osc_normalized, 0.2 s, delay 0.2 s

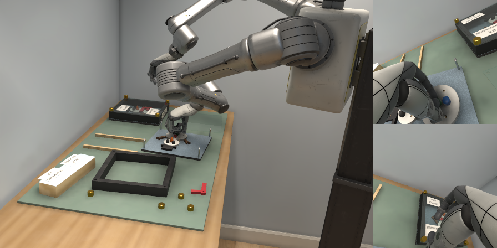R 697 -106 212, 0 0 -100, 100 -7 0, 14, tips 16 29 122, 18 72 124, 7 47 80, -10 44 71. L 576 -62 34, 8 -10 -99, -83 -56 -1, 0, tips 19 -46 119, 19 -64 123, 7 -47 80, -11 -44 71. Base. Camera -131 1250 635, 42 -84 -35, -88 -47 6

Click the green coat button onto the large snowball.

[0.006, 0.000, -0.004, 0.000, 0.000, 0.000, 0.72, 0.000, 0.000, 0.000, 0.000, 0.000, 0.000, 0.000, 0.000, 0.000, 0.000, 0.000, 0.000, 0.003, 0.000, 0.099, 0.000, 0.000, 0.000, 0.58, -0.009, 0.054, 0.002, -0.001, -0.031, 0.005, 0.000, 0.000, 0.000, 0.000, 0.000, 0.000, 0.000, 0.000, 0.000]
